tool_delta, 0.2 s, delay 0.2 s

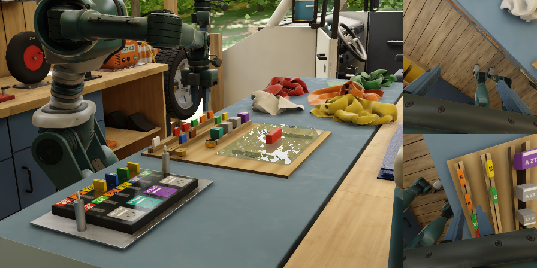R -15 362 1522, 0 100 0, 86 0 -51, 25. L 4 202 1917, 0 100 0, -3 0 -100, 110. Base. Camera 435, -1 29 96, 100 3 0

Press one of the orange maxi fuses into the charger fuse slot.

R509499510500501496500 L500501500 B500500500
